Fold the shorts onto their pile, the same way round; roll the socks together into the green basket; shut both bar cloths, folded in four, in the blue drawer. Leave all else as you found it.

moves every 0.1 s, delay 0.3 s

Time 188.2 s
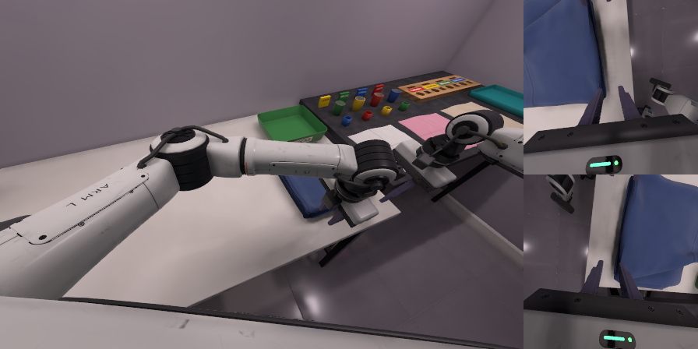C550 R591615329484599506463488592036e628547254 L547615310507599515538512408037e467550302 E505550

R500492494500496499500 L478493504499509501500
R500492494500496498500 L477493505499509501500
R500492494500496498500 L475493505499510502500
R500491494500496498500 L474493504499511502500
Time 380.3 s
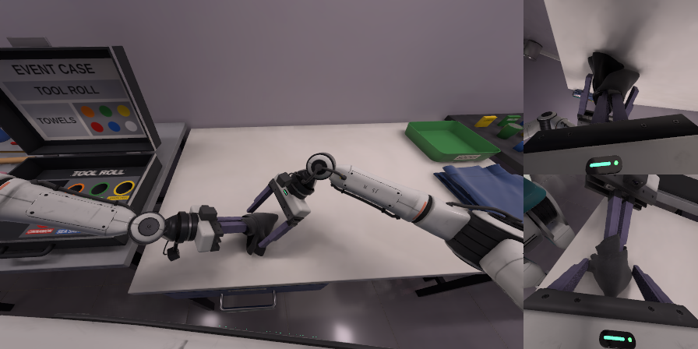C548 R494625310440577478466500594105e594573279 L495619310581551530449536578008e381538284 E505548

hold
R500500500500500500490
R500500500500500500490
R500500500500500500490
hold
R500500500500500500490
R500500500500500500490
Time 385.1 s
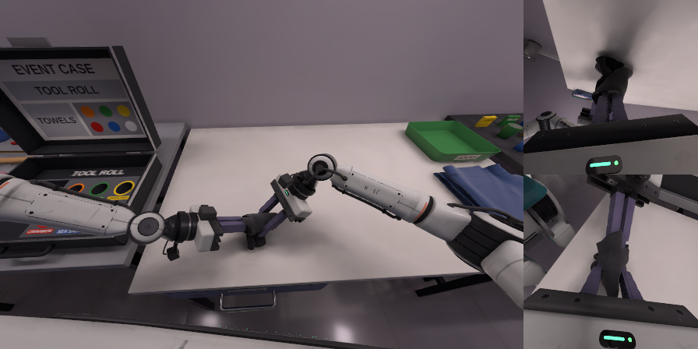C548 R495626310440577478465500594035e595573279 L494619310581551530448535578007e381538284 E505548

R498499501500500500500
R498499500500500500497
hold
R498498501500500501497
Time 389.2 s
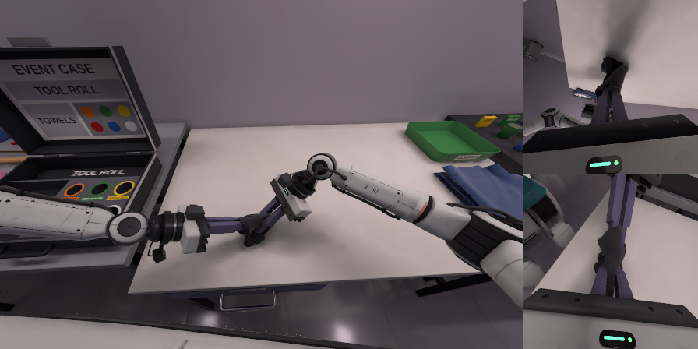C548 R495626310440577478465500594014e594573279 L488615308581551530449536578008e374535275 E505548

L496497498
L496497499
L495497499
L495497498
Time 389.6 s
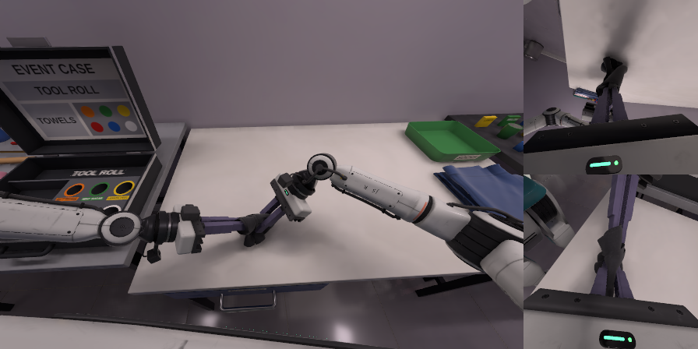C548 R495626310440577478465500594014e594573279 L486614307581551530449536578008e372535272 E505548

L496497498
L496497499
L495497498
L495497498
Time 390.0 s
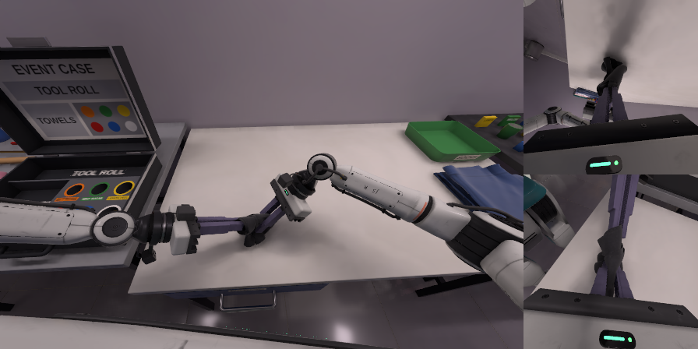C548 R495626310440577478465500594014e594573279 L484612306581551530449536578008e371535269 E505548

L496497498
L496497498
L496497498
L496497499
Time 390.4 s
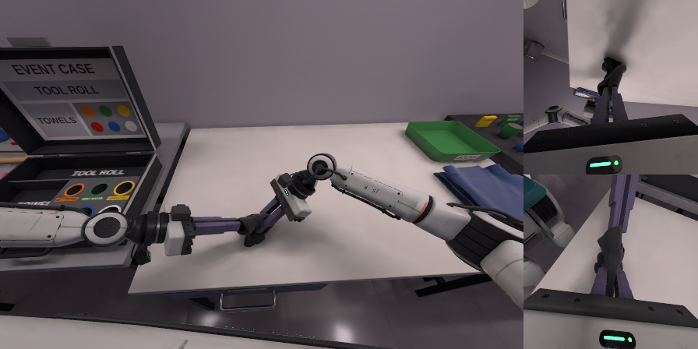C548 R495626310440577478465500594014e594573279 L482611306581551530449536578008e369534266 E505548

L496497499
L497498499
hold
hold
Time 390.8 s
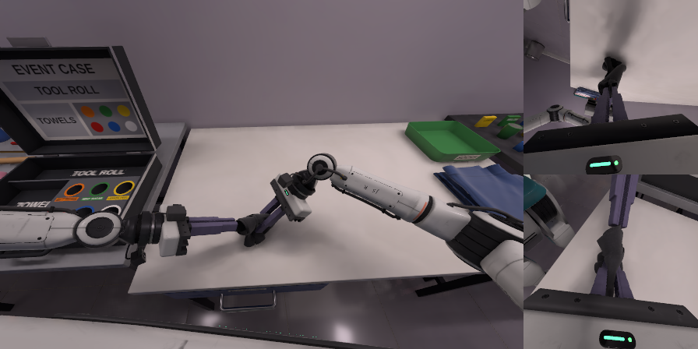C548 R495626310440577478465500594014e594573279 L480609305581551530449536578008e367534261 E505548

hold
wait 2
R502493501 L493494497500500500537
R503486502 L487489495
R504481502 L485487494499500501500
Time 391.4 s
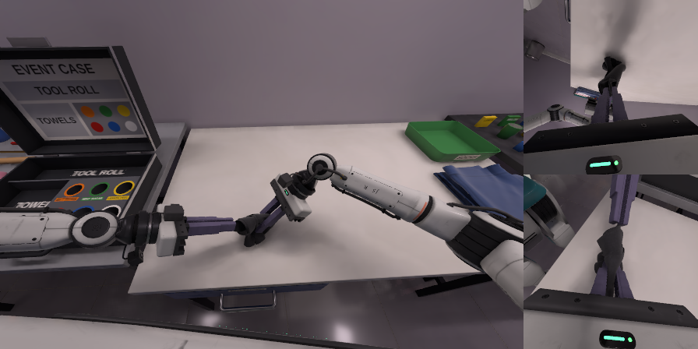C548 R495626310440577478465500594014e594573279 L480609305581551530449536578008e367534261 E505548

R506481501 L485488495498500504500
R508482502500501499500 L485490497498500506500
R509485501501503498500 L485491497497500508500
R509487501502504496500 L483492498496500510500e497504484
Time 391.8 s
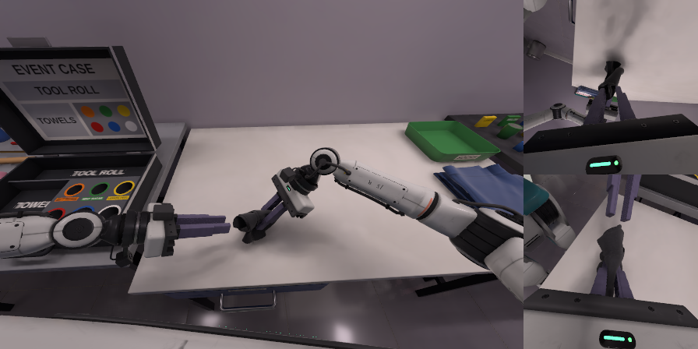C548 R496620311440577478465500594014e596570280 L474605303580552529449536578045e362536246 E505548

R511487501503505495500 L483492498496500511500e498500490
R514487500503506494500 L483492498496501511500e498499495
R516488500503507493500 L482492498496501511500e499498498
R517487501503507493500 L482492498496500512500e499496502
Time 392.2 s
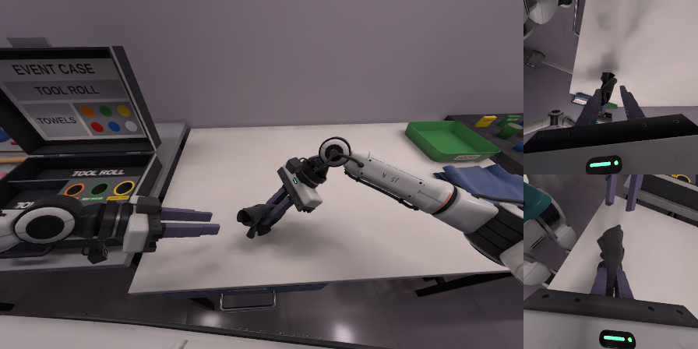C548 R500614312442580483470499595014e600566279 L467601302573564526444532576045e361539238 E505548

R520487501503507493500 L482492498495500513500
R523488500503507492500 L482493498495500513500
R524489500503507492500 L482493499496500513500
R526490500504507493500 L483493499496500513500
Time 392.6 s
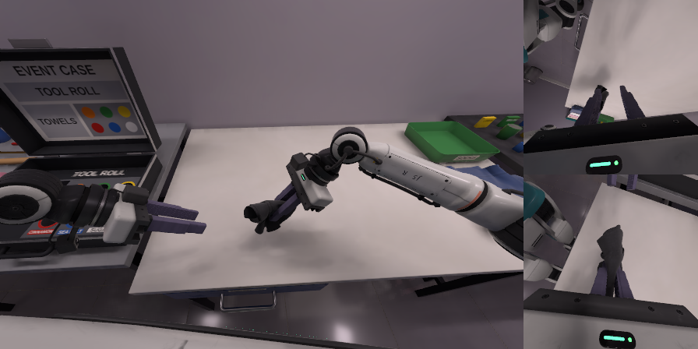C548 R506609312449585492479497598014e604561278 L460598301562575522440528575045e361539237 E505548

R527490500504507493500 L484494499495500513500
R529491500503507492500 L485494499495500512500
R530492500503507493500 L486495498495500512500
R530493500503507493500 L487496499496501512500e506491522
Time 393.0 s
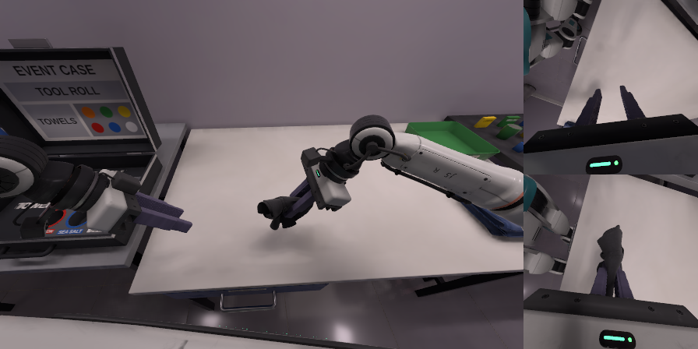C548 R517604312458591502489493599014e610555275 L452595300546587517435520573045e362535242 E505548

R531494500503506493500 L489497499496501512500e506490521
R530495500503506493500 L490498499496500511500
R530496499503506494500 L491497500496500510500
R530497499502506494500 L493499499496500510500
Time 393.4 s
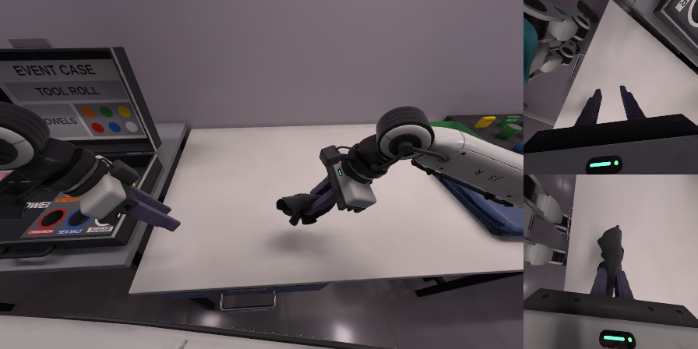C548 R530600312469594511499488599014e616550271 L446592300529595511432513572045e364530251 E505548

R530498499502506494500 L494499499496500510500
R530499499502505494500e512491484 L494499500497500509500
R530499499503505495500 L495499500497500509500
R524499499502504496500 L496500500498500507500
